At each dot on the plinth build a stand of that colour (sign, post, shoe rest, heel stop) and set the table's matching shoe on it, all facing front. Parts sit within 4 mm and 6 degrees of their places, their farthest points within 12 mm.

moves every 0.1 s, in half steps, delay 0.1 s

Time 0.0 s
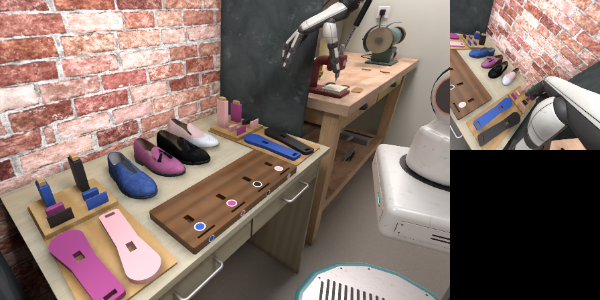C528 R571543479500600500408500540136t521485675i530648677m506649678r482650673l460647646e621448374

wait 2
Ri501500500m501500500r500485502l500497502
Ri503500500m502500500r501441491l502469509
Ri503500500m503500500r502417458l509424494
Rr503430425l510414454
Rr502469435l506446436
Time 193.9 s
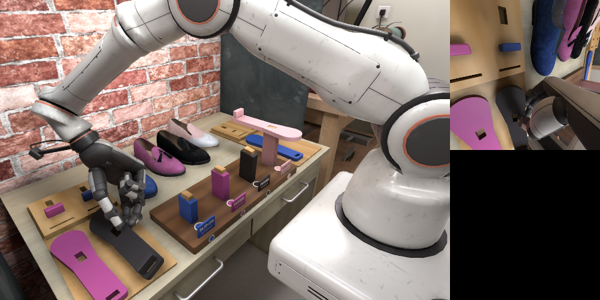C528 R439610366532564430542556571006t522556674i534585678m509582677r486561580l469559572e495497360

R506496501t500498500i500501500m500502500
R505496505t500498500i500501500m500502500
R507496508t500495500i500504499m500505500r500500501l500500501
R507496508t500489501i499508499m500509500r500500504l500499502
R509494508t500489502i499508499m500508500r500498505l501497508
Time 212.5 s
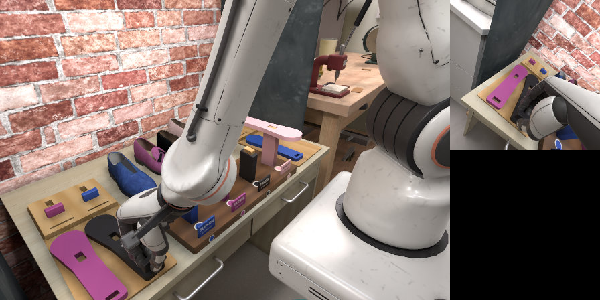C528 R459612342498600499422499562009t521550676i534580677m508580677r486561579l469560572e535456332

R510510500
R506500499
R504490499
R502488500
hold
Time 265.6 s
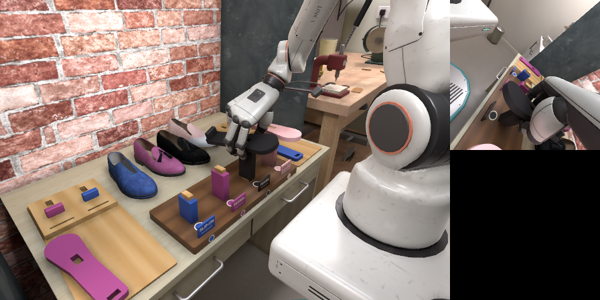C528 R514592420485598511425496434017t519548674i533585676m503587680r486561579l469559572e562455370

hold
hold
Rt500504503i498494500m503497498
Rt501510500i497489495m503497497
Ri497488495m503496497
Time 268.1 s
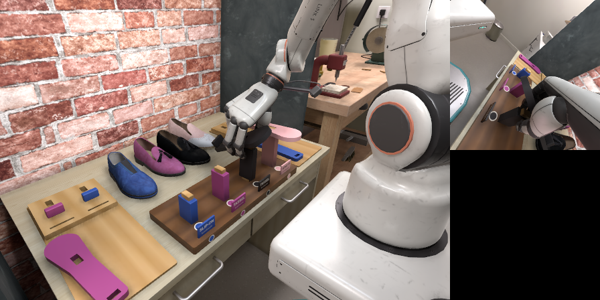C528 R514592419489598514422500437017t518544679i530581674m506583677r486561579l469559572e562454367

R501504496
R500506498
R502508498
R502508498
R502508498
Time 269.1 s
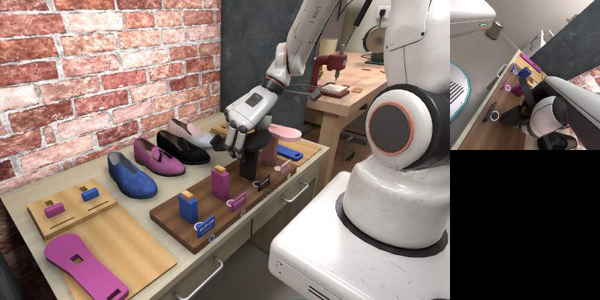C528 R514595419489598514422500438014t518545679i530582675m506579676r486561579l469559572e562454369

hold
Rt500492499i500506500m500511504
Rt502496498i499506500m500512505
Rt502496498i499506500m500512505
Rt501491499i499505500m500502501
Rt499490500i500502500m500494497
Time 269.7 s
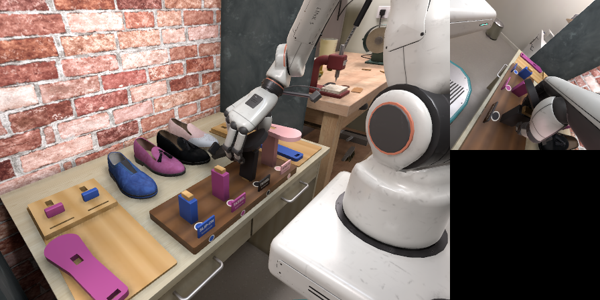C528 R514595419489598514422500438028t520540677i529588675m506592681r486561579l469559572e562454369

Rt498493501i501499500m500492496
Rt498500501i502495500
Rt499503501i502493500
Rt500506501i501493500
Rt501508501
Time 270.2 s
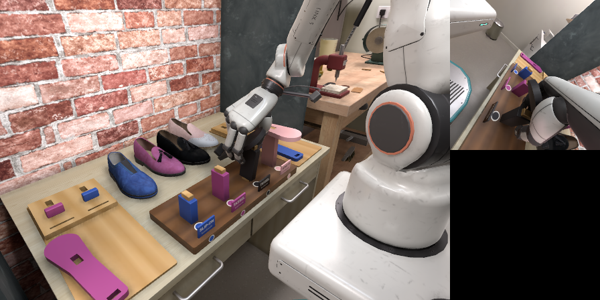C528 R514595419489598514422500438030t518534678i531585675m506585678r486561579l469559572e562454369

Rt502508500i499498499
Rt502505500i498502499
Rt501500499i498506500
Rt501496499i498506500
Rt501495499i501502500
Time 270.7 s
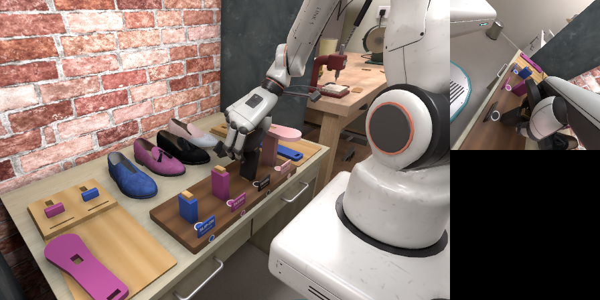C528 R514595419489598514422500438026t519539679i529587674m506585678r486561579l469559572e562454369

R498498498t500494499i502499500
Rt500498500i502496500
R500498500t500500501i502495501
Rt500502501i500495500
Rt501504501
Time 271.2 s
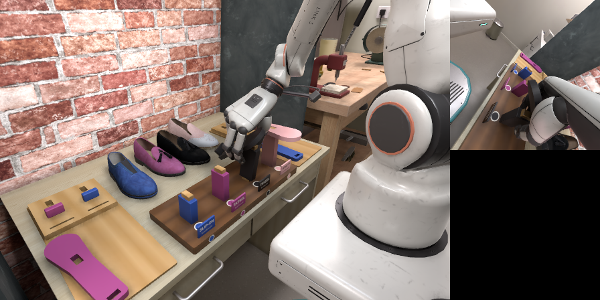C528 R514595419489598514422500438029t519534678i532584675m506584677r486561579l469559572e562454369

Rt504522497i498495500
Rt505527494i498495500
Rt505527493i498495500
Rt504526493i499495500
Rt504525492
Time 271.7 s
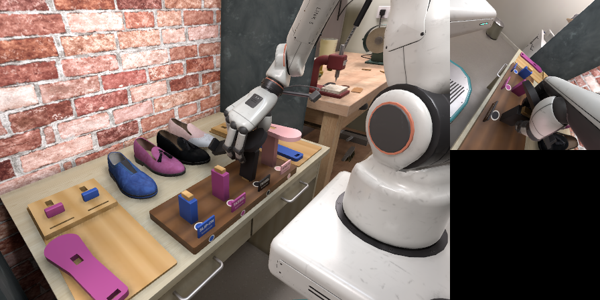C528 R514595419489598514422501438017t522546677i529585677m506584677r486561579l469559572e562454369

Rt503523492i501494500
hold
hold
hold
hold
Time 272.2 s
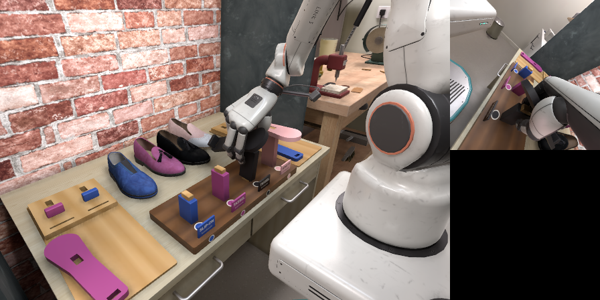C528 R514595419490598515422502438017t523547677i531587679m506584677r486561579l469559572e562454369

Rt499493500i498503500
Rt499490500i497506500
Rt499488499
Ri499504499
Rt501499500i501498499
Rt502508501i503493499
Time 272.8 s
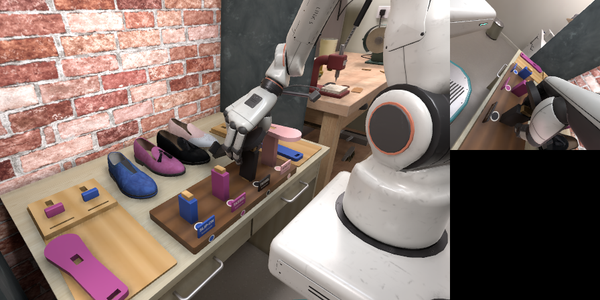C528 R514595419489598514422500438032t521535676i528593678m506584677r486561579l469559572e562454369

Rt502507502i502492499
Rt501506502i502493500
Rt502509501i501494500
Rt502511499
Rt503513497i499494499
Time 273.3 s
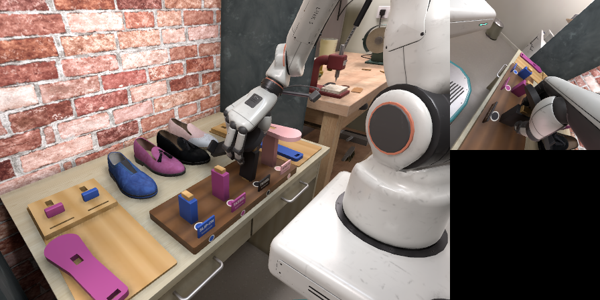C528 R514595419489598514422500438023t523542679i532589679m506584677r486561579l469559572e562454369

hold
hold
R502498498
R504496501
hold
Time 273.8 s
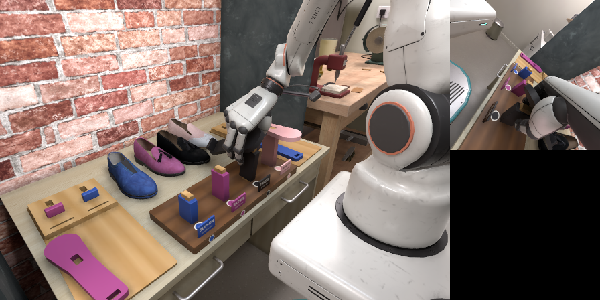C528 R514595419489598514422500438019t525546678i531590679m506584677r486561579l469559572e562454369

R502494500
R500490500
R498486502
R498486502
R497486503t498492500i498499499
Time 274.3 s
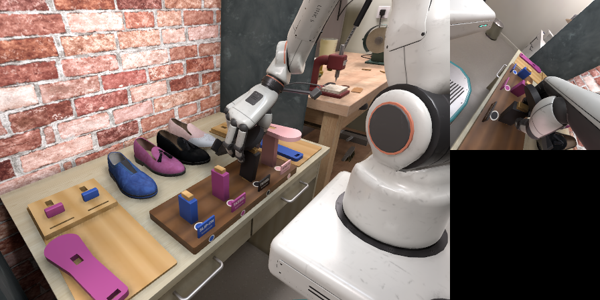C528 R514593420489598514422500438016t525549677i531589679m506584677r486561579l469559572e562454368

R497486503t498490499i498500499
R497486503i497502499
Rt498492499i498501499
R500496500t498497500i500499500
Rt500503501i502498500
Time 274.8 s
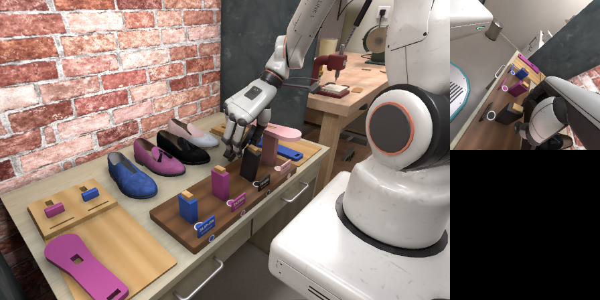C528 R513590420489598514422500438028t523537676i528590678m506584677r486561579l469559572e562453366

Rt501506501
hold
Rt501503500
Rt500502500
Rt500502500
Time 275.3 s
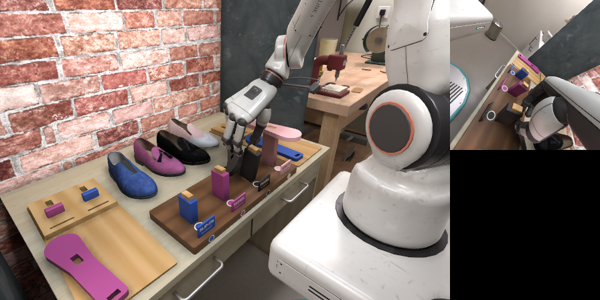C528 R513590420489598514422500438022t524543677i530588678m506584677r486561579l469559572e562453366

hold
hold
hold
hold
hold
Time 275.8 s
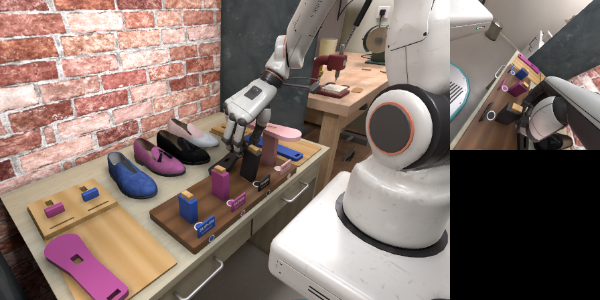C528 R513590420489598514422500438020t524544677i530588678m506584677r486561579l469559572e562453366

hold
hold
hold
hold
hold
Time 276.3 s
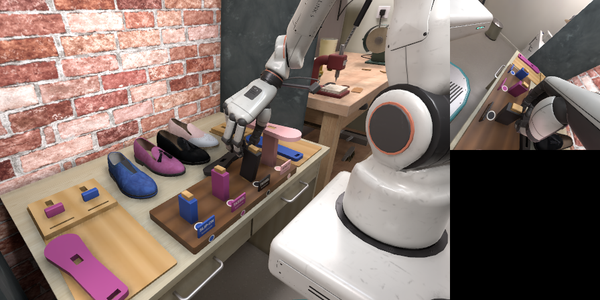C528 R513590420489598514422500438020t524544677i530588678m506584677r486561579l469559572e562453366

hold
hold
Rt498495500i504505500m503510501r500496514l501496512
Rt498490500i504511500m503515501
hold
Rt499494500
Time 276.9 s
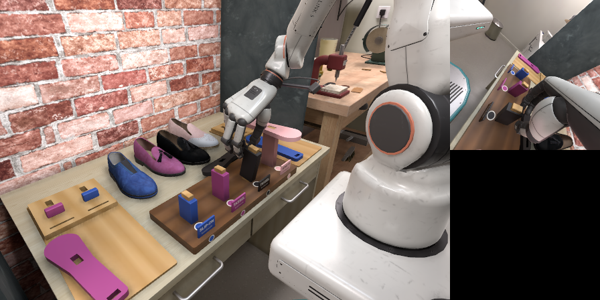C528 R513590420489598514422500438036t522538677i533595678m509595678r486557592l470555583e562453366

Rr500500501l500500501
hold
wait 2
R503500497500498500500
R508502493498494498500
R513504488497490495500
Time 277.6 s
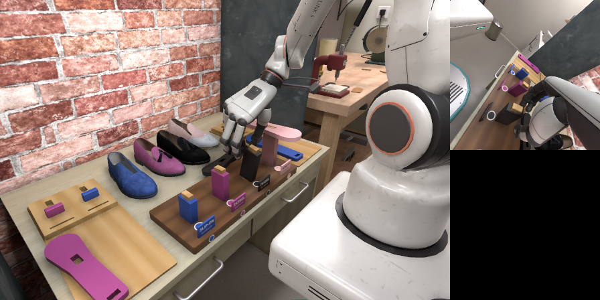C528 R514590420489598514423500437043t521534677i534599678m509599678r486557594l469555584e562453367

R513506488497488493500
R513506488497488493500
R513506486497488493500
R513506486497488493500
R511506488497490495500
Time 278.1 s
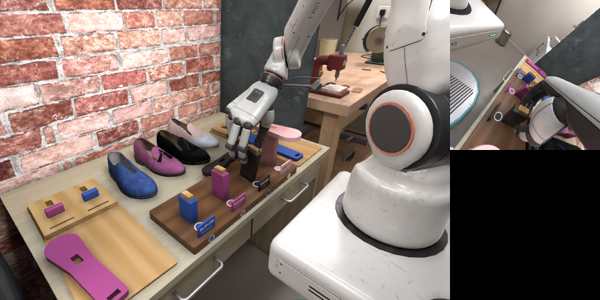C528 R517592417493599510430503428043t521534677i534599678m509599678r486557594l469555584e561454368

R508504491497492495500
hold
hold
hold
Rt500507499i500496500m500494499
hold
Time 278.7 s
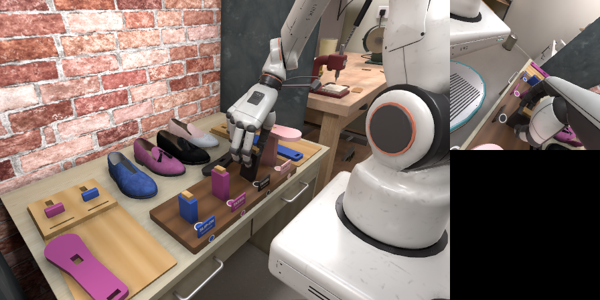C528 R519593415496600509434504425043t521534677i534599678m509599678r486557594l469555584e561454369

Rt500506500i500496500m500495500
Rt500503500i500495500m500496500
Rt500503500m500496500
Rt500504500i500495500m500495500
Ri500495500m500496500
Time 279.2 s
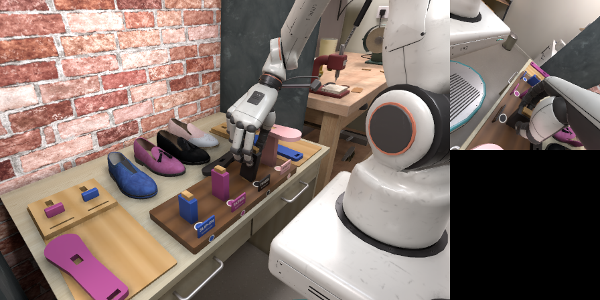C528 R519593415496600509434504425027t522542676i534591678m509590678r486557594l469555584e561454369

Rt500503500i500495500m500496500
Rt499504500i500495500m500495500
Rt499504500i500499500m500501500
Rt500505499i499498499m500498499
Rt502515495i498493497m500493496r500501497l501501497
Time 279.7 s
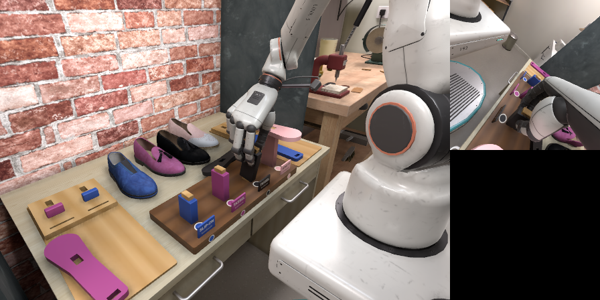C528 R519593415496600509434504425020t521546677i534587678m509587678r486557594l469555584e561454369

Rt503525491i498487496m499487495r500500496l501501496
Rt503527490i498486495m499487494r500500496
Rm499486495r500500496l501501496
Rr500500496
Ri498486496r500501496l501501497
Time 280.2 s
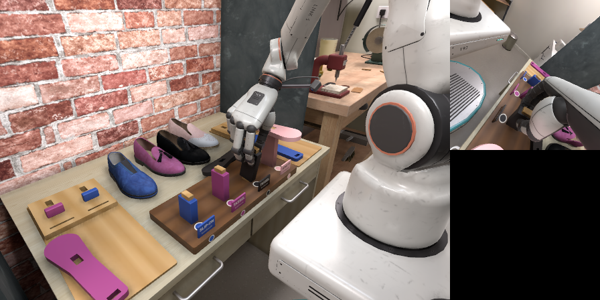C528 R519593415496600508434503425016t522548676i533586678m509585678r486557587l470557578e561455369

Rr500501496l500501497
hold
R500496502498500498500m499487494r500501496l500501497
R494494507493502494500
R490492510490502492500r499501497l500501497
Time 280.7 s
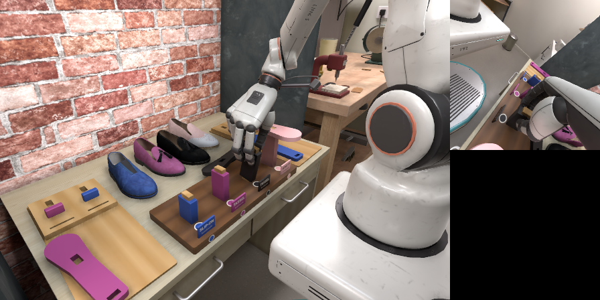C528 R518593416497600506434503425016t522547676i534585678m509585678r486558582l470558574e560455371

R489492512488502489500
R489492512486502489500r499502498
R490492510488502489500
R494492507491502492500
hold
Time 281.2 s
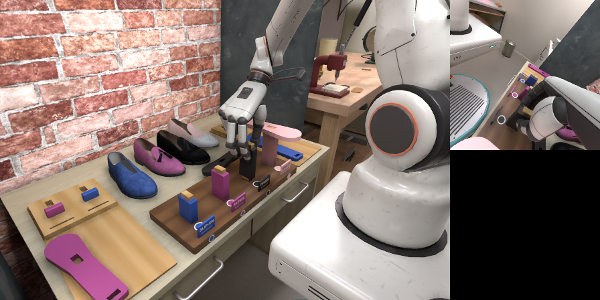C528 R516591418507600494432501426016t522547676i534585678m508585678r486560580l469559572e556459377

R500498500
hold
hold
R500500498500498502500
R502504500498498502500
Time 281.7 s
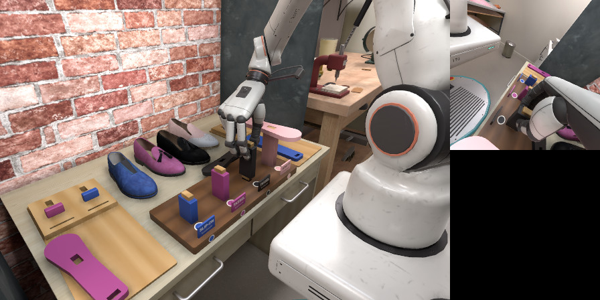C528 R516591418507600494433500426016t522547676i534585678m508585678r486560580l469559572e556459378

R502508500
R500510500498500500500
R500510498
R502512498
R502514498
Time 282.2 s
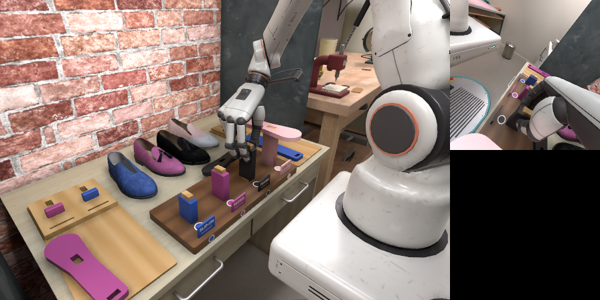C528 R516593419507599492433499426016t522548676i534585678m508585678r486560580l469559572e555461380

R502516498
R502518498
R502520498
R502520498
R502520498
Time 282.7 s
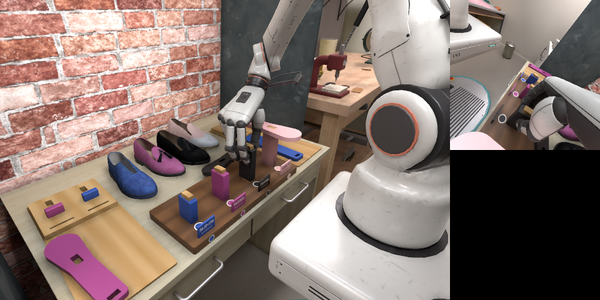C528 R516595419507599492433499426016t522547676i534585678m508585677r486560580l469559572e555462382

R503520497
R503518497
R502516498
R502518498
R502518498
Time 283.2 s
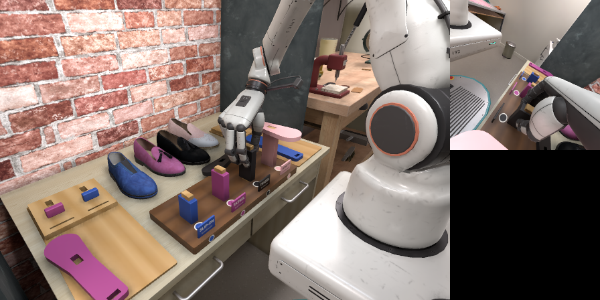C528 R516598419507599492433499426016t522547676i534585678m508585677r486560580l469559572e554463383

R502510498
R502506498
hold
Rt501526491m500488495r500501499
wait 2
R502500498
R502494498
R502494500
hold
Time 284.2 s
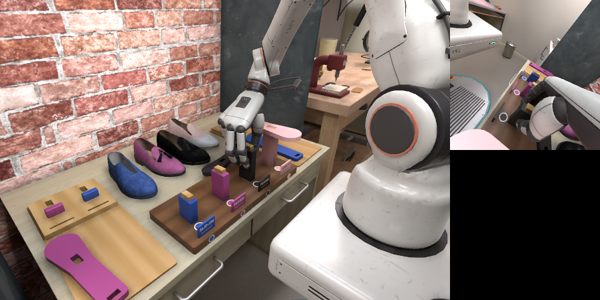C528 R516598419507599492433499426016t522547676i534585678m509585677r486561579l469559572e554463383

hold
R500496498
R500498498t500520493i498490496m499491496
Rt500507498i499496499m500497499
Rt500499500i500501500m500501500
Rt500499500i500501500
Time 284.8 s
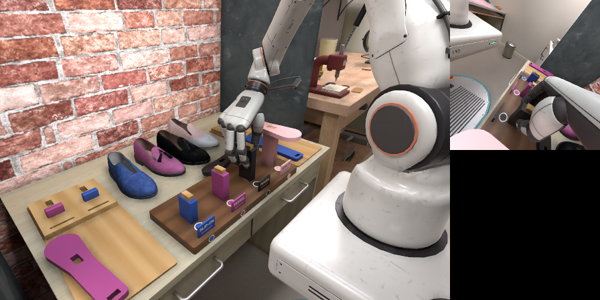C528 R516598419507599492433499426020t522545676i534586678m509586678r486561579l469559572e554463383

Rt500499500i500502500m500502500
Rt500498500i500502500m500502500
Rt500496500i500506500m500505500r500499502l500499502
Rt500496500i500505500
Ri500503500r500497509l500499506
Rr500498506l502496506
Rl501498508
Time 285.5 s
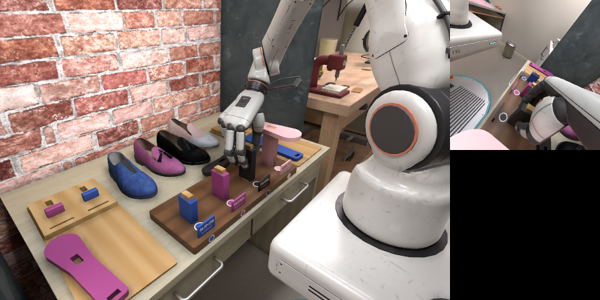C528 R516598419507599493433499426030t522541676i534592678m509592678r486558585l469558576e554463383

Rr500500503
Rl500501504
R500490498r500500503
R500482498502500498500r500500503l501500502
R500478498503500497500r500500503
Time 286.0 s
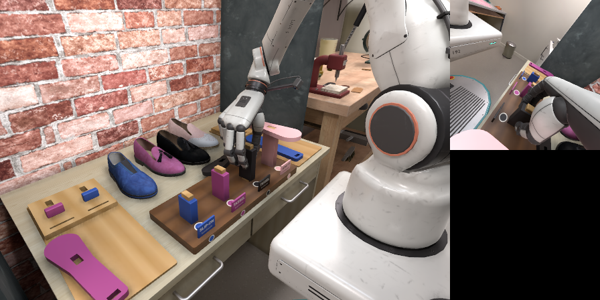C528 R516597419507599493433499426030t522540676i534592678m509592678r486558590l469556584e554462382

R500480498r500500503
R500488498500500498500
hold
hold
hold
